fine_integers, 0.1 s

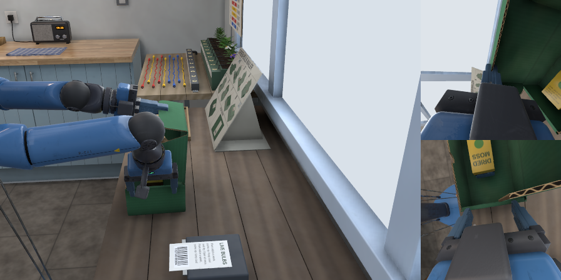R 507 -48 944, 0 48 -88, 100 0 0, 89. L 541 111 1087, 98 0 -21, -21 0 -98, 2. Base. Camera 547 -899 1447, 11 91 -41, 99 -12 -1
50681,-4805,94379,-19383,-19419,-5025,8926,54124,11062,108737,-13620,13681,-11042,199,0,0,0

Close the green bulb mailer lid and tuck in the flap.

50552,-4729,93485,-19488,-19502,-4871,8910,52938,11304,109354,-14452,14531,-10367,32,-6,14,0
